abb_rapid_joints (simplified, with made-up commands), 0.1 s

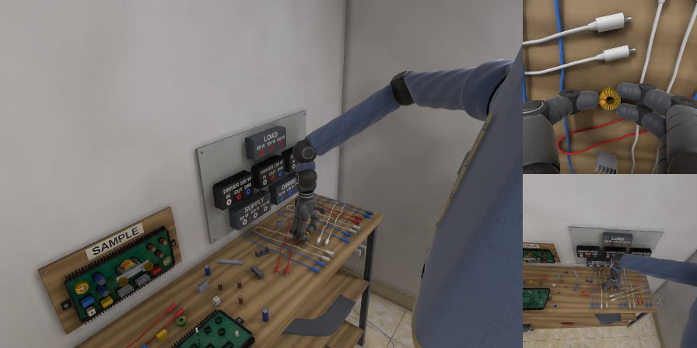R joints 83 53 -113 104 -63 -12 51, 669 -365 5, 1 -1 -100, 2 100 -1, 23, tips 0 -26 159, 15 18 160, -15 21 160. Torso joints 837. Base. Camera 113 538 750, 60 -70 -40, -77 -63 -6
MoveAbsJ [82.5,52.8,-112.5,104.4,-63.4,-12.2,50.8], v10, fine, tool0;
g_MoveTo 22.5;
Set_thumb [0.0,-25.6,158.9];
Set_index [15.2,18.3,160.5];
Set_middle [-15.2,20.7,159.7];
Set_torso [836.9];
Set_base [0.0,0.0,0.0];

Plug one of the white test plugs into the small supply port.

g_MoveTo 6.1;
Set_thumb [0.0,-21.6,157.9];
Set_index [15.2,17.3,159.5];
Set_middle [-15.2,17.7,159.7];
